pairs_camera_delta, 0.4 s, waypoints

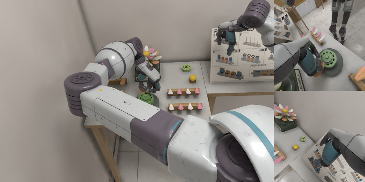R 429 -218 1081, 11 68 72, -25 -68 69, 46, tips 22 12 153, 22 103 155, 8 54 93. L 59 -2 1171, -10 75 66, -95 -26 15, 0, tips 24 -43 133, 27 -72 135, 9 -56 78. Base. Camera 928, -11 -68 -72

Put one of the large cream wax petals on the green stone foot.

R: position x=+0 y=+0 z=+0 grip=-1 thumb thumb_x=+0 thumb_y=+0 thumb_z=+0 index index_x=+0 index_y=+0 index_z=+0 middle middle_x=+0 middle_y=+0 middle_z=+0 | L: position x=+1 y=+7 z=+5 rotation rx=+0.2 ry=+0.6 rz=-0.1 grip=-1 thumb thumb_x=+1 thumb_y=-6 thumb_z=-3 index index_x=+1 index_y=+4 index_z=-3 middle middle_x=+0 middle_y=+0 middle_z=+0 | base forward=+0 left=+0 turn_left=+0.0
